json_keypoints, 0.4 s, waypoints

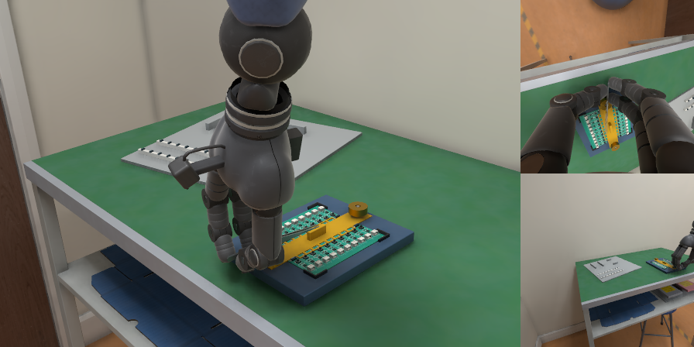R 652 -285 826, 2 32 -95, 5 95 32, 0, tips 0 -10 177, 15 11 178, -15 11 179. Camera 390 -819 1189, 43 80 -41, 87 -50 -5
{"arm": {"points": [649.9, -322.4, 940.2, 651.9, -294.0, 823.1, 652.9, -275.1, 829.5], "thumb": [0.0, -9.7, 176.7], "index": [15.2, 10.5, 178.0], "middle": [-15.2, 10.7, 178.9]}}

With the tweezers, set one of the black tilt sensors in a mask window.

{"arm": {"points": [654.6, -282.4, 948.1, 653.6, -292.7, 828.1, 654.5, -272.7, 828.1], "thumb": [0.0, -3.0, 173.7], "index": [15.2, 4.8, 175.4], "middle": [-15.2, 4.6, 176.7]}}
